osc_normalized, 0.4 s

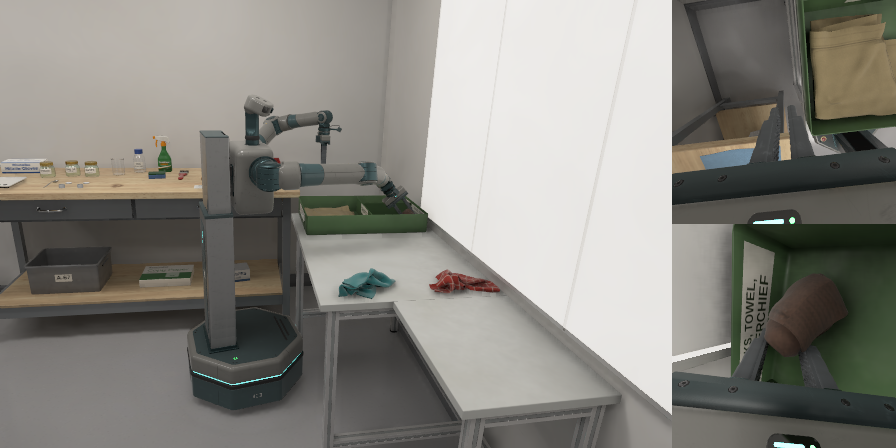R 882 -40 827, 63 -13 -77, -75 15 -64, 42. L 525 342 1048, 0 0 -100, -18 -98 0, 13. Base. Camera -374 -2059 1536, 36 88 -31, 93 -37 4

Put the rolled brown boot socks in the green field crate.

[-0.010, 0.152, 0.049, 0.000, 0.000, 0.000, 0.34, 0.000, 0.000, 0.000, 0.000, 0.000, 0.000, 0.80, 0.000, 0.000, 0.000]
